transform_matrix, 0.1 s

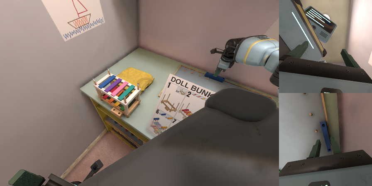R 407 -779 66, 8 -16 -98, 44 -88 18, 33. L 225 92 306, 0 -20 98, 77 63 13, 110. Base. Head -30 50. Camera 160 -38 551, 56 -32 -76, -50 -87 0
right matrix: 0.895 0.439 0.075 0.407 0.446 -0.881 -0.160 -0.779 -0.004 0.177 -0.984 0.066; gripper: 0.033
left matrix: 0.644 0.765 -0.003 0.225 -0.750 0.631 -0.199 0.092 -0.150 0.130 0.980 0.306; gripper: 0.110
base: 0.000 0.000 0.000
head: -0.525 0.871

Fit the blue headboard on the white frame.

right matrix: 0.895 0.440 0.076 0.403 0.447 -0.880 -0.160 -0.784 -0.004 0.177 -0.984 0.048
